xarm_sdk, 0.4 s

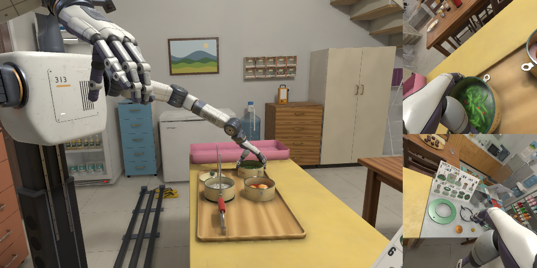R 536 -233 476, 0 0 -100, 100 0 0, 96, tips 15 -12 123, 21 106 124, 4 106 125, -13 107 122, -28 104 102. L 523 610 51, -10 -5 -99, -87 -48 11, 96, tips 17 16 120, 21 -115 117, 4 -116 120, -13 -113 118, -28 -109 99. Base. Camera 844 -547 503, -44 87 -23, 90 44 -4
right.set_servo_cartesian([536.0, -232.5, 476.3, -180.0, 0.0, 90.0])
right.set_gripper_position(850)
right.move_thumb(15.0, -12.0, 123.1)
right.move_index(21.1, 105.6, 124.2)
right.move_middle(4.0, 106.3, 125.3)
right.move_ring(-12.5, 106.7, 121.6)
right.move_little(-28.1, 104.4, 102.2)
left.set_servo_cartesian([523.4, 609.8, 50.9, 173.7, 0.0, -61.0])
left.set_gripper_position(850)
left.move_thumb(17.3, 16.4, 119.9)
left.move_index(20.7, -115.4, 117.1)
left.move_middle(3.6, -115.7, 120.0)
left.move_ring(-13.1, -112.6, 118.3)
left.move_little(-28.3, -109.5, 98.8)
base.move(0.0, 0.0, 0.0)

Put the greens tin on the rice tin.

right.set_servo_cartesian([536.0, -232.7, 476.4, -180.0, 0.0, 90.0])
left.set_servo_cartesian([522.5, 599.8, 131.0, 174.1, -0.4, -61.9])
left.move_thumb(14.2, -28.4, 123.0)
left.move_index(20.0, -94.8, 123.6)
left.move_middle(4.1, -97.3, 123.3)
left.move_ring(-12.1, -103.5, 121.3)
left.move_little(-28.3, -109.4, 98.9)
